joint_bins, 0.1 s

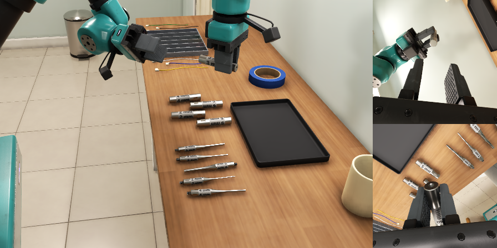R joints -31 44 84 -19 63 91, 641 25 193, 0 1 -100, -77 -64 -1, 18. L joints 15 26 126 106 65 64, 523 166 186, 64 -77 0, 50 42 -76, 36. Camera 303 -650 545, 28 78 -56, 94 -34 1

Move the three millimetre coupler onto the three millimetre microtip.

128 128 128 128 128 128 27 121 133 123 134 125 142 97
